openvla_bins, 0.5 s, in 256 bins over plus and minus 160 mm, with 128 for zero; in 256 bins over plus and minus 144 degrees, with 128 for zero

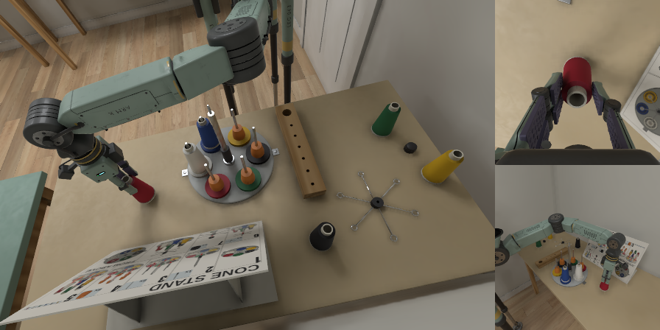R -319 45 639, 13 48 87, 43 76 -49, 40. Base. Camera 646, -13 -48 -87

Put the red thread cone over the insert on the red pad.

159 84 53 128 128 128 1 128 128 128
